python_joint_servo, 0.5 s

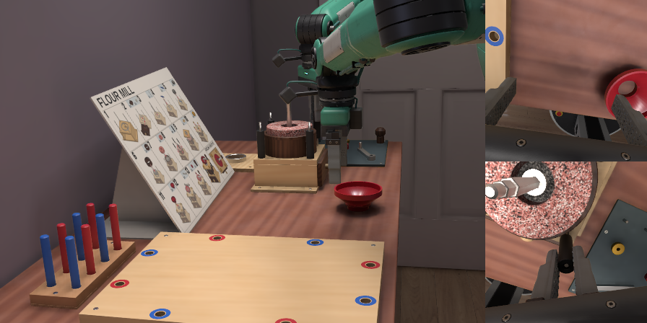R joints 96 36 -103 113 -89 80 -136, 516 -121 951, 0 -1 -100, 53 -85 0, 16. L joints 99 59 -112 130 -96 76 -109, 428 249 925, 0 0 -100, -1 -100 0, 110. Torso joints 638. Base. Camera 317 1379 1253, 24 -93 -26, -97 -24 -6
right.servo_j([1.676, 0.624, -1.799, 1.964, -1.559, 1.390, -2.376])
right.gripper.move(0.016)
left.servo_j([1.726, 1.024, -1.953, 2.275, -1.671, 1.330, -1.905])
left.gripper.move(0.110)
torso.move(0.638)
base.move(0.000, 0.000, 0.000)

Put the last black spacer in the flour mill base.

right.servo_j([1.642, 0.622, -1.817, 1.960, -1.600, 1.362, -2.371])
right.gripper.move(0.000)
left.servo_j([1.727, 1.024, -1.952, 2.276, -1.670, 1.331, -1.904])
